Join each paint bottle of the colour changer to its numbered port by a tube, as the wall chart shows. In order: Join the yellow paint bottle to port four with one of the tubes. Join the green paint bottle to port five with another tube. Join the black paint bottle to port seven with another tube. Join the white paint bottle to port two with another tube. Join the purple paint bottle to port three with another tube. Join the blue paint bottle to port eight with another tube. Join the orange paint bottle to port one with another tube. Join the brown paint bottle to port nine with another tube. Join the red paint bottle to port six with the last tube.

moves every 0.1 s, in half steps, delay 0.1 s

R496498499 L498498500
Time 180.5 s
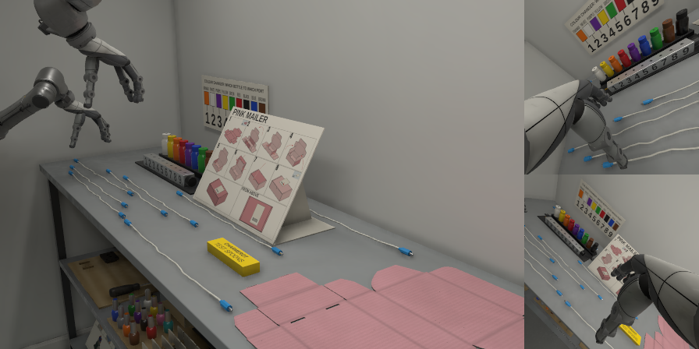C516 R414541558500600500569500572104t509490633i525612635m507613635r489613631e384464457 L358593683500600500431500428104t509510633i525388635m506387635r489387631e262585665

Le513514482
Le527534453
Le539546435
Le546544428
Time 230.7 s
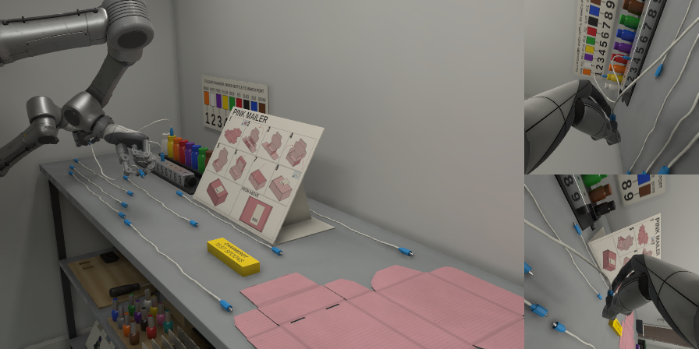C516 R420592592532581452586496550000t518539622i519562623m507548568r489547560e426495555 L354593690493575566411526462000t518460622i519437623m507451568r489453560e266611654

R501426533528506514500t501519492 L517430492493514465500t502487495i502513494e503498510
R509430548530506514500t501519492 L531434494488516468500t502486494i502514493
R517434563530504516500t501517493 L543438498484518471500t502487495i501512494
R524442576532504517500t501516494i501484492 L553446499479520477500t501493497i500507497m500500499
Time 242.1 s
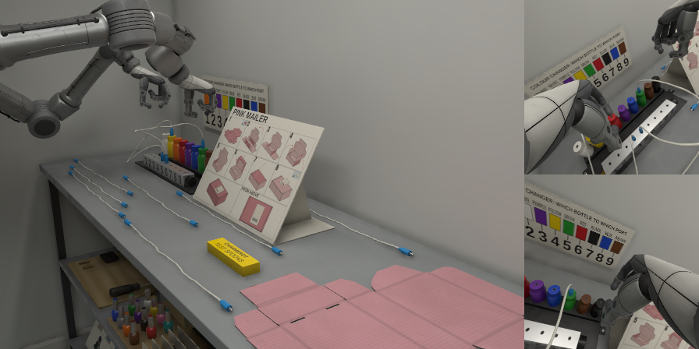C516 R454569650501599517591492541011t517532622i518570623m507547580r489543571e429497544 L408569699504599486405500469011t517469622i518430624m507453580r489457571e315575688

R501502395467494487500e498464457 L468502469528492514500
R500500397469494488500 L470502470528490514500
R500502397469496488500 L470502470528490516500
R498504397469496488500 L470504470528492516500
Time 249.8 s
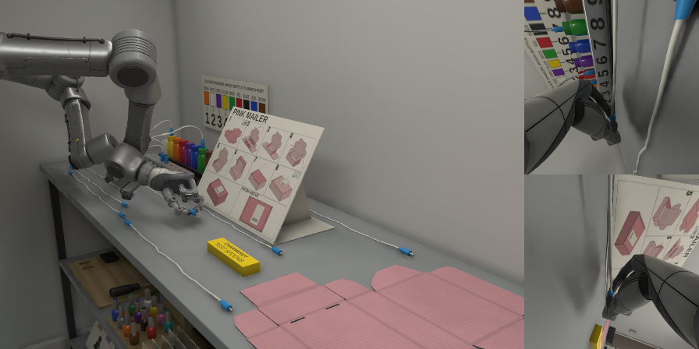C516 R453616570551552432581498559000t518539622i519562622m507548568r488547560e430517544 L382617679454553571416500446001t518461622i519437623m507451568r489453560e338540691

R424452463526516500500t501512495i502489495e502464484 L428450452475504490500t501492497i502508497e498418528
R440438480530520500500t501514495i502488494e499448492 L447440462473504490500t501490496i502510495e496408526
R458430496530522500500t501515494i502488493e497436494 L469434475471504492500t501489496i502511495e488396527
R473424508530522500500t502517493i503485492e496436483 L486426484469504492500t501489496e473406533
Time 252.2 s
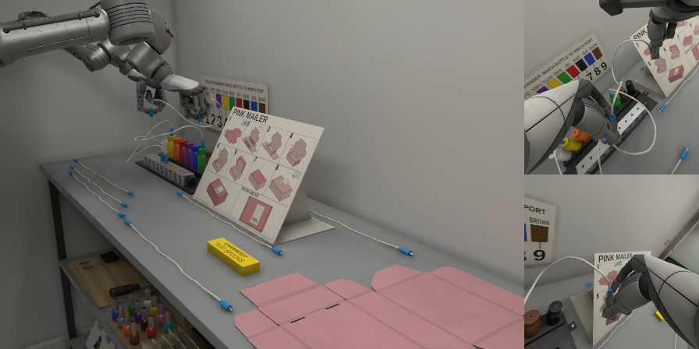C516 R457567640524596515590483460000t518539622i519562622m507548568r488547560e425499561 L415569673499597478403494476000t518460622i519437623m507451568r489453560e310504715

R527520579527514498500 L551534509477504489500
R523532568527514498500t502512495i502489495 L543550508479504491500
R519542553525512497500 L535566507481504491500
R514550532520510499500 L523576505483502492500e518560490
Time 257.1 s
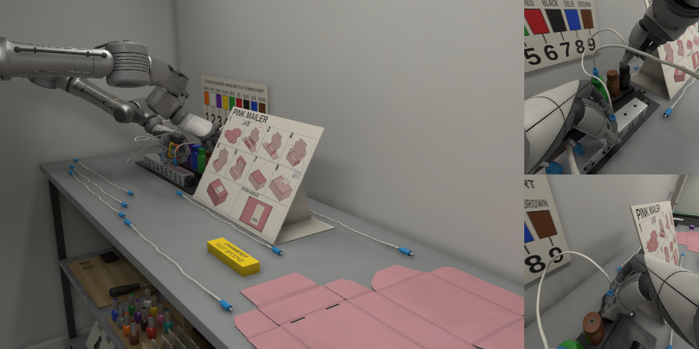C516 R465597659532585542580499440000t518539622i519561622m507548568r488547561e420523574 L429612674509586450401501483000t518461621i519438622m507452567r489453560e318537708

R502518500t503530485 L501520496t505469484i506526483
R500518498t504531484i506473482 Lt505469484
Rt504531484 Lt504470485i506526482
R500508498t504531484 L499508496t504470485
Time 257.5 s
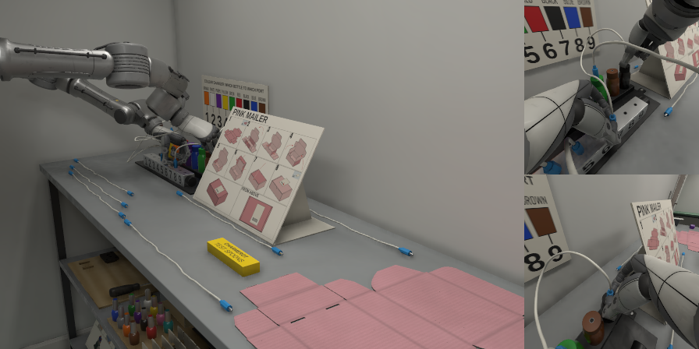C516 R465598659532585542580499441000t518539622i519561622m507548568r488547561e420524574 L429613674509586450401501483000t518461621i519438622m507452567r489453560e318538708

R500502498t504531484 L499502496t504470485
R500498498t504531484 L499498496t504470485
R500496498t504531484 L499496496t504470485
R500494498t504531484 Lt504470484
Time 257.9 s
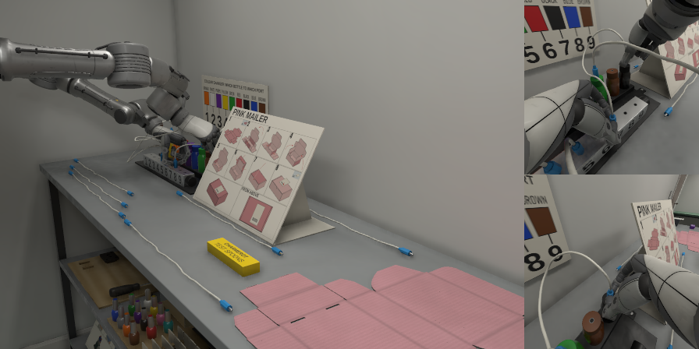C516 R465598660531585542580500441000t518539622i519561622m507548568r488547561e421523574 L429613675509586450401500483000t518461621i519438622m507452567r489453560e317538709

Rt504531484 L499496496t504470484
Rt504531484 Lt504470484
Rt504531483 Lt504470484
Rt504531483 Lt504470484
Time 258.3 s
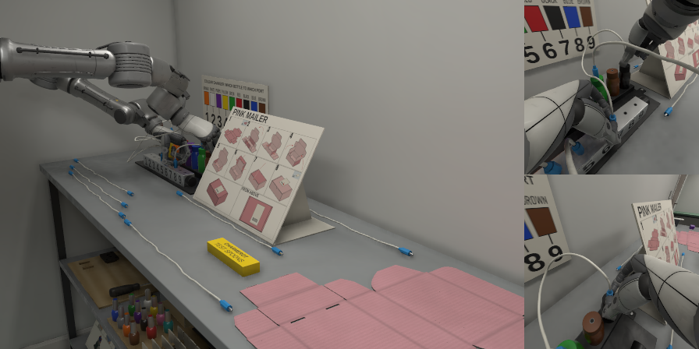C516 R465598660531585542580500441000t518539622i519561622m507548568r488547561e421523574 L429613675509586450401500483000t518461622i519438622m507452567r489453560e317537709

Rt504530484i506474482 Lt504471485i506525483
Rt502515494i503487493 Lt501485494i502513493
Rt500499500i500499500 Lt500501500i500501500
Ri499500500 Li500499500
Ri499501500 Lt500501500
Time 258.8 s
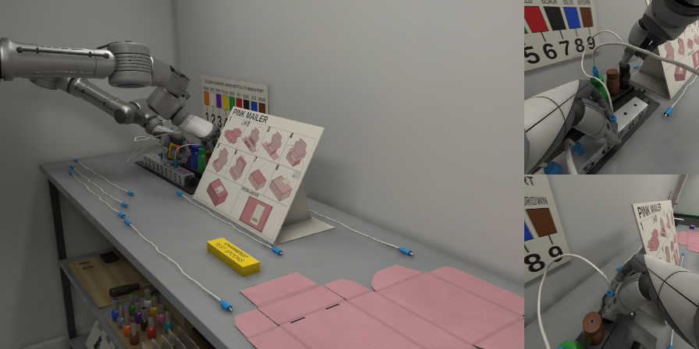C516 R465597660532585542580500440003t517537623i519562623m507548568r488547561e421523574 L429612674509586450401500483002t517463622i519437623m507452567r489453560e317537709

Rt500500499 Li500499499
Rt500499499i500501499 Lt500501500i500499500
Rt499495499i499505499m500500501r500499501 Lt499504500i499496500
Rt499494500i498507500m500499506r500498505 Lt499504499
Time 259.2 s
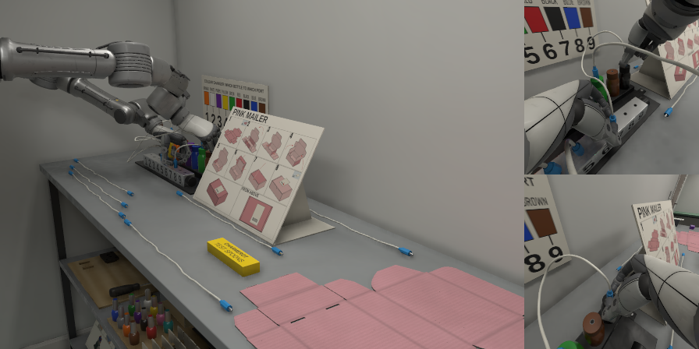C516 R465597660532585542580500441006t517535622i519565622m507548568r488546561e421523574 L429613674509586450401500483005t517465622i519435623m507452567r489453560e317537709

Rt499497500i499505501m500498508r501499506 Lt500503500m500501503r500501502
Rm500499508r501499506 Li500498500m500501506r500503506
Rm500500506r500499505 Li500498501m500500506r500503507
Rr500499504 Lm500500507r500502507
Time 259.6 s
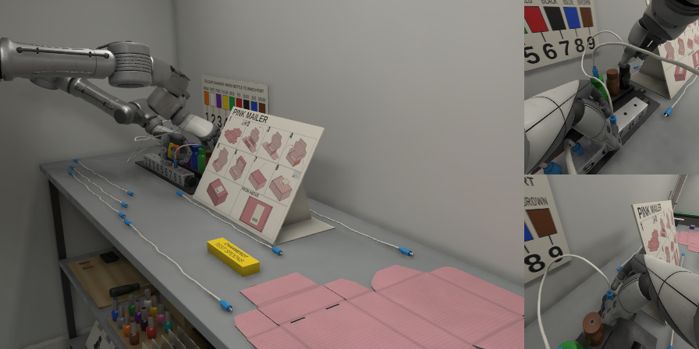C516 R465597660532585542580500441011t517531622i518570623m507547578r489544568e421523574 L429613674509586450401500483009t517467622i518431623m507453573r489456565e317537709

Rm500500502 Lt500501500m500500506r500501505
Lm500500505
Rm500500501r500500501 Lr500500502
Lm500500502e503518494
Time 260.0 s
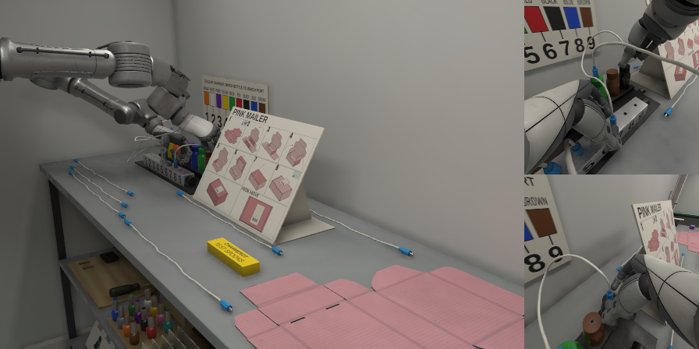C516 R465597660531585542580500441011t517532622i518570623m507546579r489544571e421523574 L429613674509586450401500483010t517468622i518431624m507453579r489457571e317537709

Le487548492
L499498496e482572485
Le485582478
Le486582472
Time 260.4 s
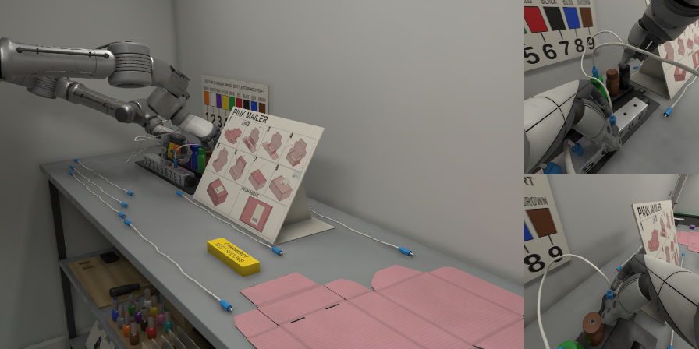C516 R465597660531585542580500441011t517532622i518570623m507546580r489544571e421523574 L429612674509586450401500483010t517468622i518431624m507453580r489457571e313550707

Le489582464
Le494582457
Le499578449
Le504576442
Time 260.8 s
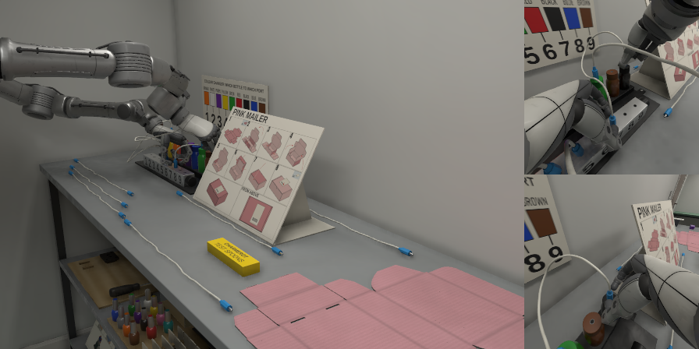C516 R465597660531585542580500441011t517532622i518570623m507546580r489544571e421523574 L429612674509586450401500483010t517468622i518431624m507453580r489457571e310567699

R498498498 L498498498e511570437
Le516564432
Le522556426
Le529550421
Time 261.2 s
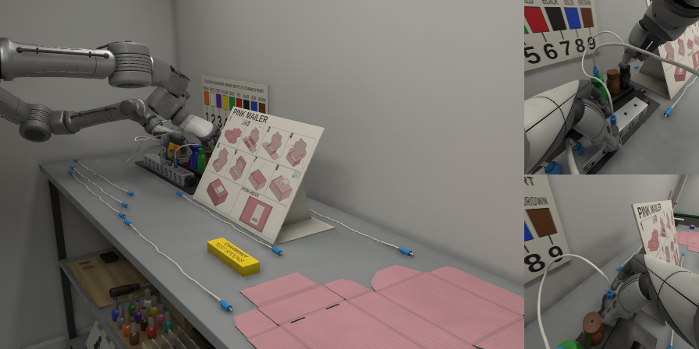C516 R465597660531585542580500441011t517532622i518570623m507546580r489544571e421523574 L429612675509586449401500483010t517468622i518431624m507453580r489457571e312581685

Le531540426
hold
hold
Le509496493
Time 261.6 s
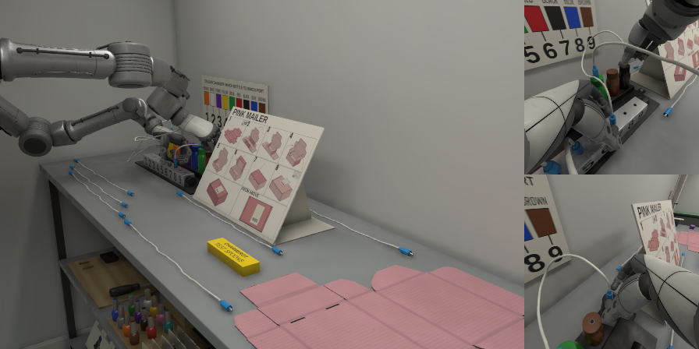C516 R465597659531585542580500441011t517532622i518570623m507546580r489544571e421523574 L429613674509586449401500483010t517468622i518431624m507453580r489457571e315587676

hold
hold
R491482489 L495458522
R484464482 L490418543
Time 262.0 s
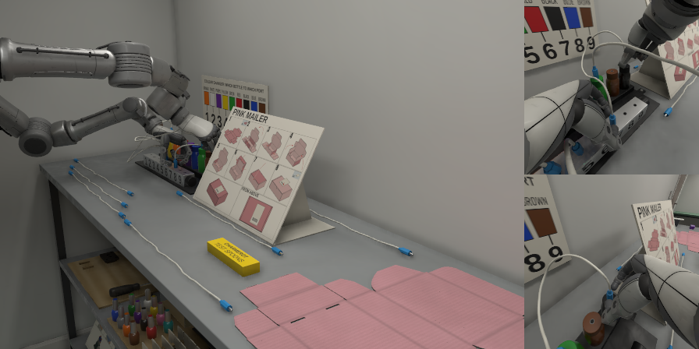C516 R465596659531585542580500441011t517532622i518570623m507546580r489544571e421522573 L429610676509586450401500483010t517468622i518431624m507453580r489457571e315586676

R483452477 L489398551
R485448480500498500500 L487398549502500498500
R488436484498496500500 L490394539
R490424486496494497500 L492392527504498499500
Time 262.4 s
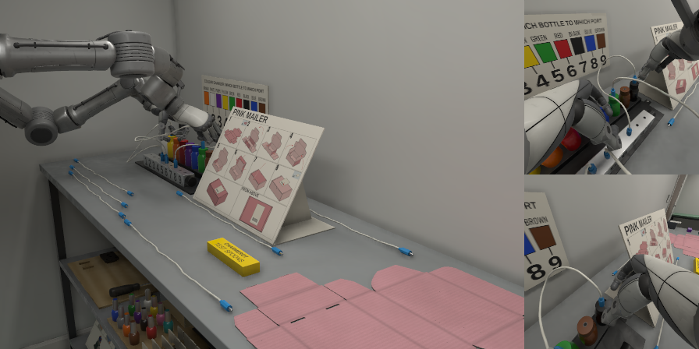C516 R462586655531585542581499442011t517532622i518570623m507546580r489544571e424515567 L427589686510586451402502483010t517468622i518431624m507453580r489457571e317577685

R488412486497492495500 L486392516506496497500
R480410483495488493500 L470396510509494495500
R456426470491480491500 L440420508513492494500
R434452454490474488500 L410448510517490494500
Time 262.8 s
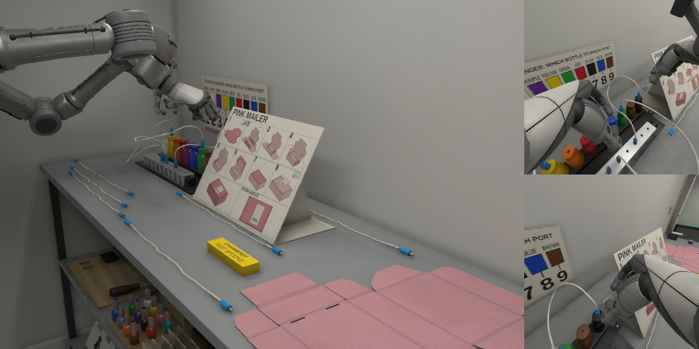C516 R457568651532585542586493450011t517532622i518570623m507546580r489544571e426502561 L420569690515589458403506478010t517468622i518431624m507453580r489457571e315573691

R421478444490474486500e511474453 L393476513519488493500
R419492442490474486500 L389492515517490492500
R419506442490474488500 L389506515517490494500
R419510442490476488500 L389510517517490496500
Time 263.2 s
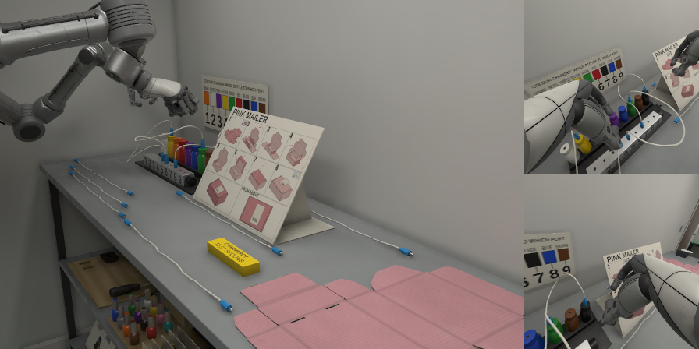C516 R440565640532585542593481469011t517532622i518570623m507546580r489544571e427496552 L398566694524593472406516471010t517468622i518431624m507453580r489457571e296581695

R418514440490476488500 L389514515517490496500e404536497
R417512442490476488500 L387514514517490494500e399536488
R417512442490476488500 L387514514517492494500e395532483
R423510445491478489500 L395512514515492496500
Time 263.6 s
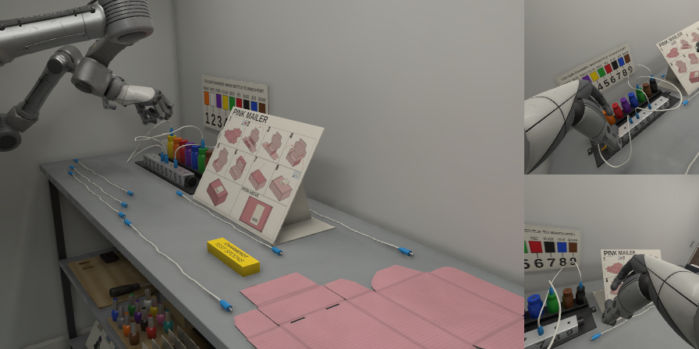C516 R423568628532585542595470487011t517532622i518570623m507546580r489544571e427494549 L375568698531594486409525467010t517468622i518431624m507453580r489457571e273588693

R451508463493486493500 L434508509508494497500
L475504503
hold
R502504498500500502500
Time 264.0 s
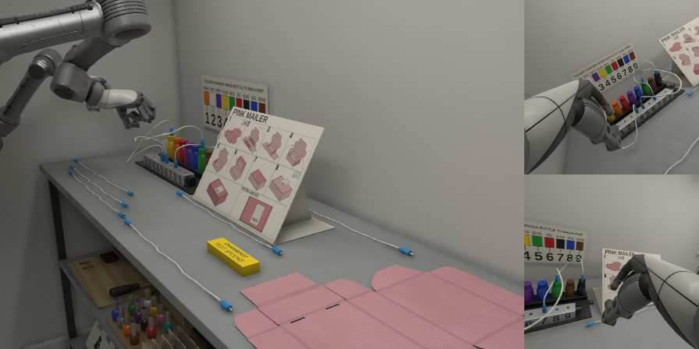C516 R417569623532585542594467494011t517532622i518570623m507546580r489544571e427494549 L367569700532594491410527465011t517468622i518431624m507453580r489457571e265590691

R498500498
hold
hold
L496498497
